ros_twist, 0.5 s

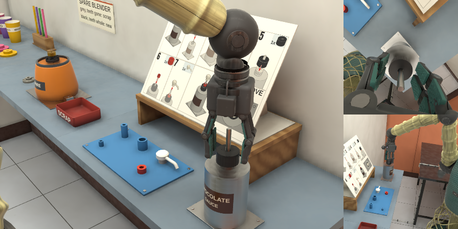R 463 -538 174, 0 -1 -100, -18 -98 0, 58. Camera -241 -538 599, 88 14 -45, 15 -99 -2

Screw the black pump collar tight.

twist: {linear: {x: 0.003, y: 0.000, z: 0.002}, angular: {x: 0.00, y: 0.00, z: 0.80}}
gripper: {position: 0.058}
